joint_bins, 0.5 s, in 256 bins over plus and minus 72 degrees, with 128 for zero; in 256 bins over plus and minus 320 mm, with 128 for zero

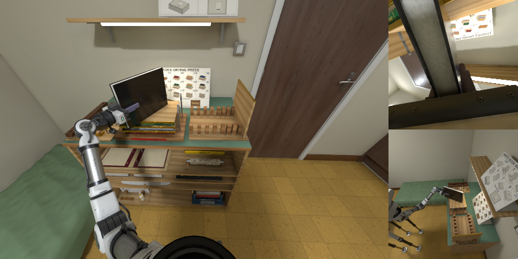R joints -63 51 28 85 -96 -65 46, 843 291 232, 86 -52 0, 52 86 1, 24. Torso joints 609. Base. Head 0 39. Camera 256 0 552, 78 0 -63, 0 -100 0

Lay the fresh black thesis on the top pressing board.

127 129 129 128 129 127 127 130 128 128 128 128 128 128
